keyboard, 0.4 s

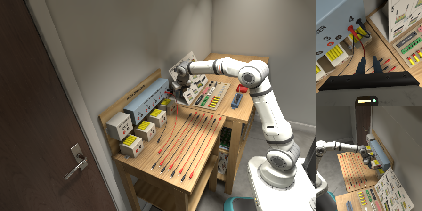R 59 649 1078, -15 94 31, 90 0 44, 21. Base. Camera 821, -7 55 83, 99 12 0

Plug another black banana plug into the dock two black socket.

> d24 f21 s27 e17
